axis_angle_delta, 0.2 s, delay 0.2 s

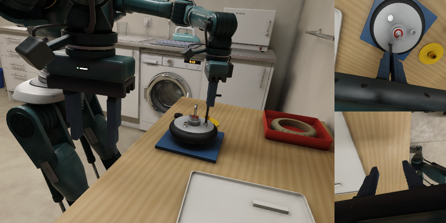R 316 -431 193, -1 -1 -100, -100 0 1, 49. L 492 -73 144, -1 -1 -100, -14 99 -1, 5. Base. Camera 477 -728 371, -15 91 -38, 98 19 6

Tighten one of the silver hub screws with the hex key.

right position: 0.0 0.0 0.0
left position: -0.1 -0.3 0.0; rotation: -0.01 -0.01 -1.00 54.1; gripper: 0.0
